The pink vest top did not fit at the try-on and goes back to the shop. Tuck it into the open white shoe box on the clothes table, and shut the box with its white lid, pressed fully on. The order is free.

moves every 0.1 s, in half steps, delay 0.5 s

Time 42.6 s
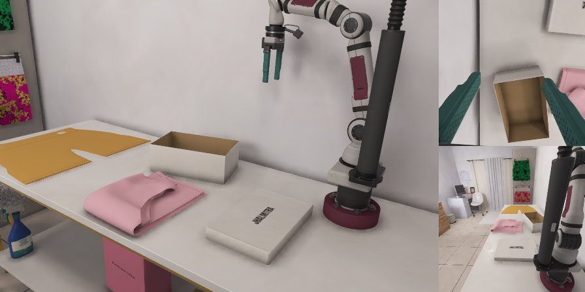C520 R545545564500600500445500417080

hold
R485508490502498502500
R463522474505496506500
R441534458507494509500
R426540448510492513500
R417544441510490515500
R415546439510490517500
R415546439510490517500
R415546439510490517500
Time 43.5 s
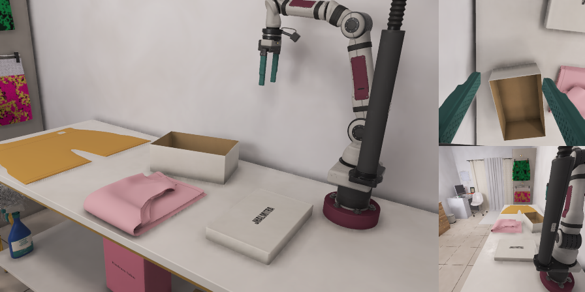C520 R539549560497600503447501415080

R415546439510490517500
R415546439510488517500
R415546439510488517500
R415544439510490517500
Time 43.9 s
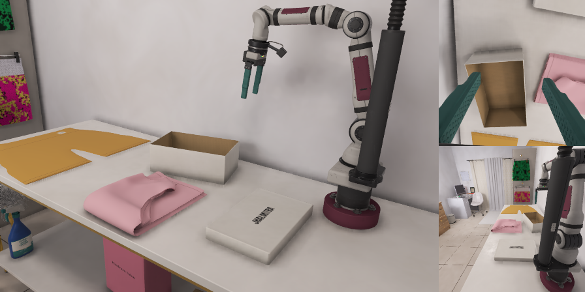C520 R524557549488599510452503413080

R415544439510490517500
R415546439510488517500
R415546439510488517500
R415546439510488517500
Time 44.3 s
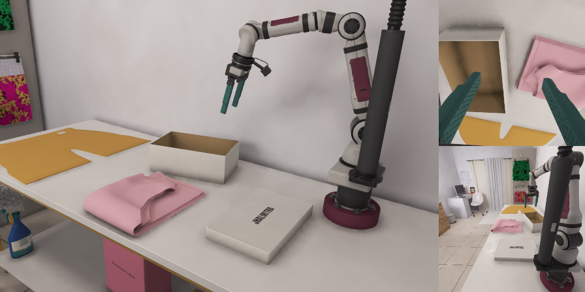C520 R504568535477596517459506409080

R414544437510488519500
R414544437510488519500
R415544439510490517500
R415544439510490517500
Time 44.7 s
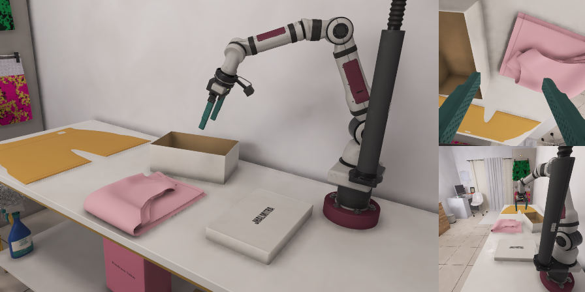C520 R487578523466591522464509407080

R414544437510488517500
R414546437512488517500
R415546439512488517500
R415544439510488517500
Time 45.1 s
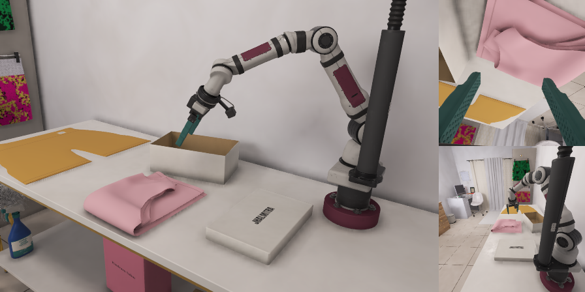C520 R470587510455585527470513406080

R419548441510488517500
R423554444510490515500
R430560452510490515500
R439564457508490515500
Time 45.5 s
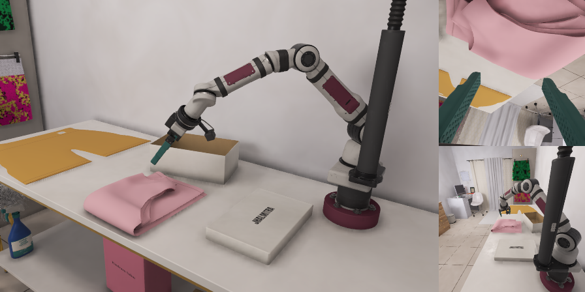C520 R455595499446579529474518405080

R452560465508492513500
R463550474505494509500
R476532483503496506500
R487514493502496504500
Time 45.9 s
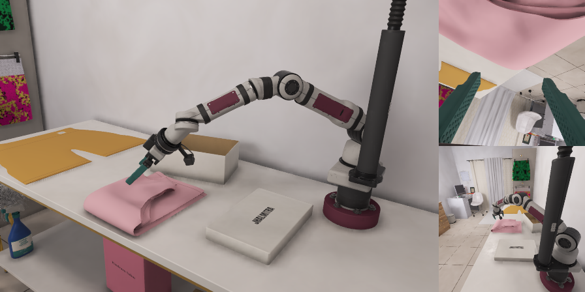C520 R437608486436570531479523405080

hold
hold
R498502500
R500516500
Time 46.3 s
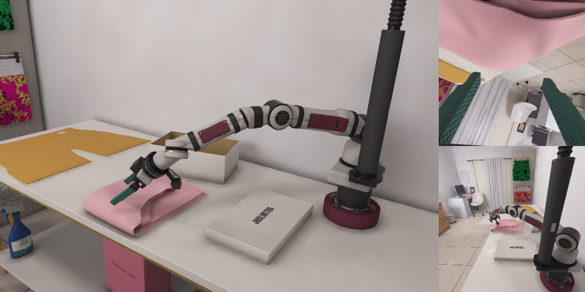C520 R430617481431566531481525405080

R500532500
R500540500
R500540500
R500542500
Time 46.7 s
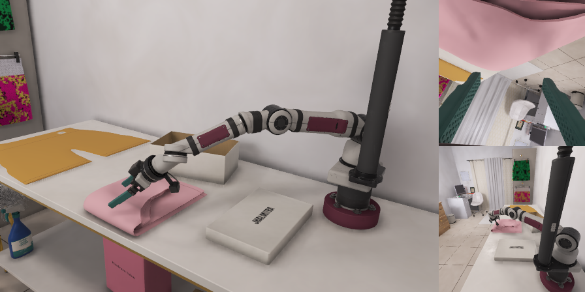C520 R429618481430564531482526405080

R500542500
R500540500
R500538500
R500526500
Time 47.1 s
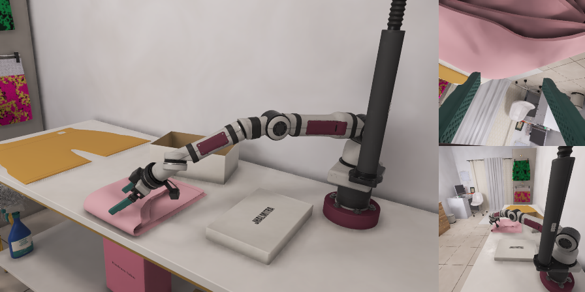C520 R429626481430565531482526405080

R500512500500500500490
R500506500500500500490
R500506500498500500490
R500506498498500500490
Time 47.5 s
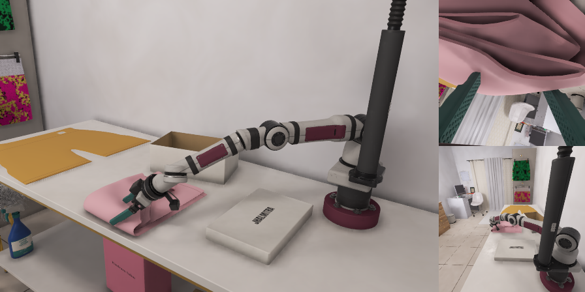C520 R429634481430564531482526405080

R500506498498500500490
R502506498498500498490
R502506500498498498490
R502508500498498498490
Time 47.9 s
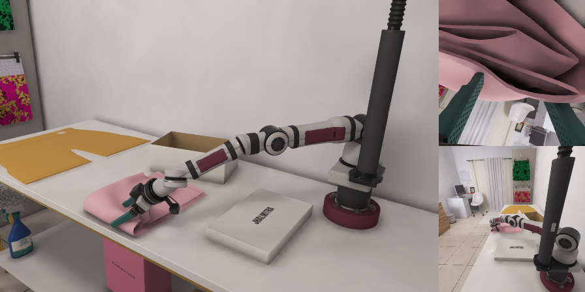C520 R429635481430564531482526405071

R500508498498500498490
R502508498498500498490
R502508498498500498490
R502508500498500498490
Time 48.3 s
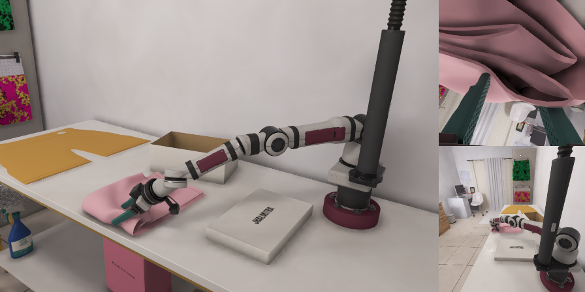C520 R429635481430564531482526405055

R502508498498500498490
R504508500498498498490
R504510500498498498490
R502510500498500498490
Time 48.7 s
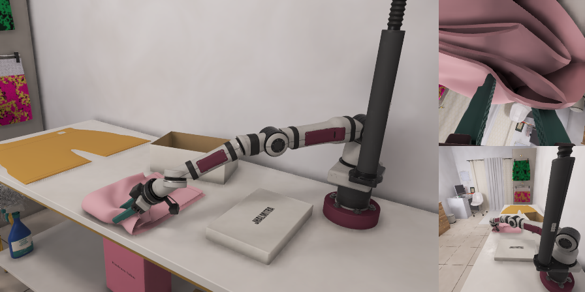C520 R429635481430564532482527405040

R502510498498500498490
R504510498498500498490
R504510500498500496490
R504510500498500496490
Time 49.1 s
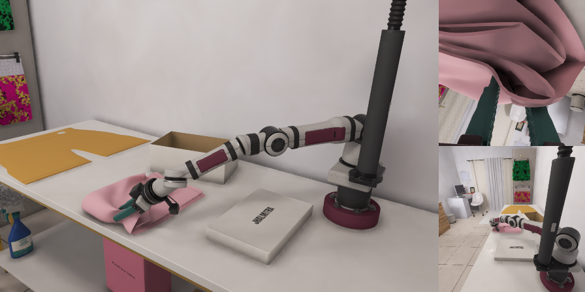C520 R429635481429563531482527405027

R504510500498498498490
R504510500498498498491
R502512500496500496491
R502512500498500496491
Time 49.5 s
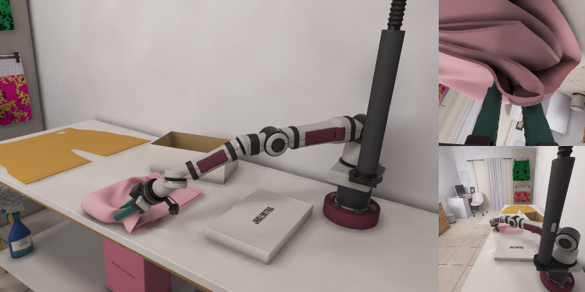C520 R429634481429563532481527405020

hold
hold
R506490503496500498500
R509468509
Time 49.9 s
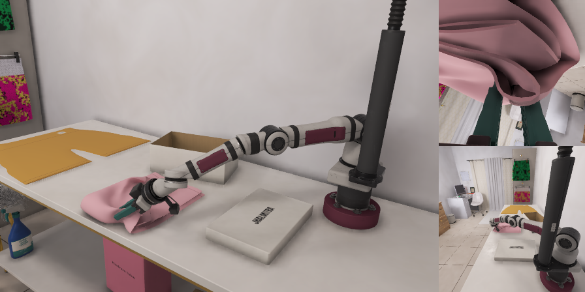C520 R429634481429563532481527405018

R512442517496500496500
R510422521496502498492
R513408523496502498493
R513398525498502500493
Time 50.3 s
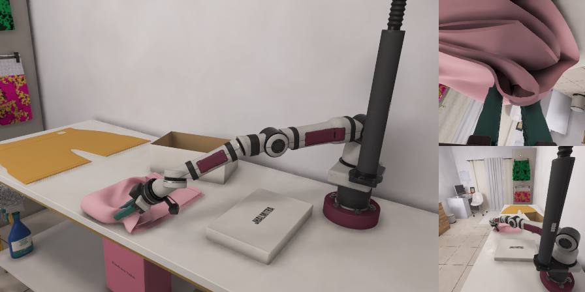C520 R429634481429563532481527406018

R513390529498504500500
R513390529498504500500
R513390527498504500500
R513390527498504500500
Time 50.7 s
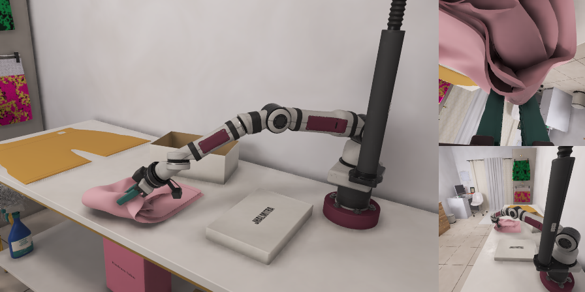C520 R431622484430564530481524405014

R516390530496504500500
R518390534496504500500
R519394540498504500500
R521400546498506502500
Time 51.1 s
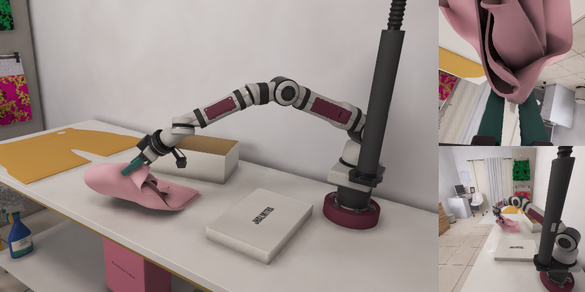C520 R434597490430565530479522405014

R526404551496506502500
R529408559496506500500
R532414565496506500500
R534422571496506502500
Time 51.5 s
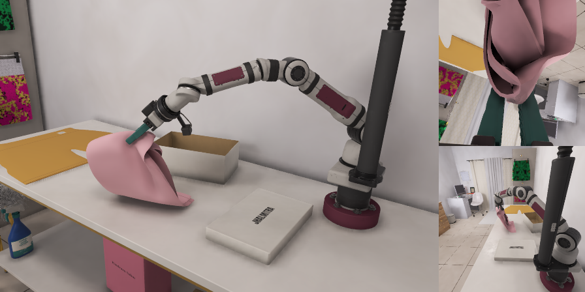C520 R437576497431566530477519405013

R539426576494506503500
R541432580494506501500
R542438584494508501500
R540440586496508500500
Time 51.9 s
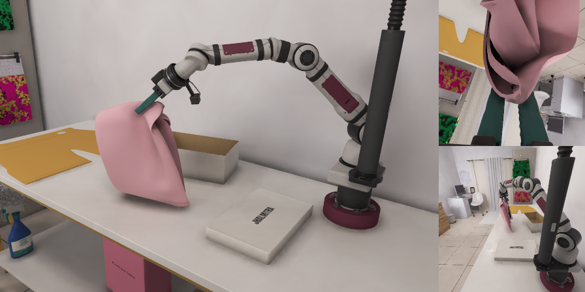C520 R443557509431566530474516405013

R542440584496508500500
R542440584494506501500
R542444584494506503500
R542448586496506502500
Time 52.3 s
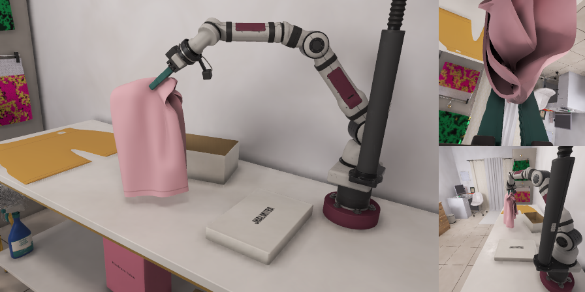C520 R451543525431567529471511405013

R542454584496506500500
R540458582496506500500
R539466580496506500500
R539472580496506502500
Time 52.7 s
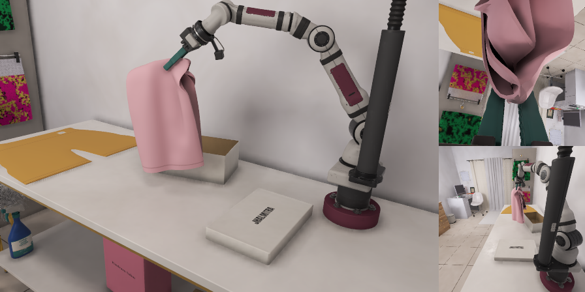C520 R460531543432567529467507406013

R539476580496506502500
R539480578496506500500
R537484574498506500500
R532490569
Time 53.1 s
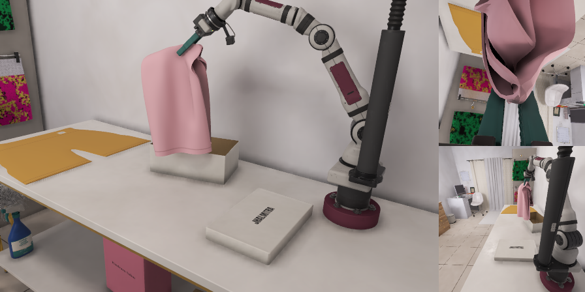C520 R468522560432568529465504407013

R526492555498504502500
R521494542
R511496523
R503498508500502500500
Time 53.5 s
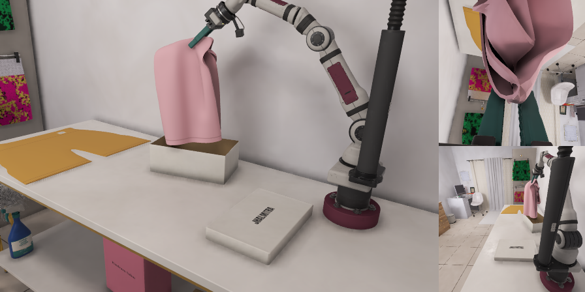C520 R476518576433568528462501408013

R500500502
hold
R500502500
R500520500500500498500
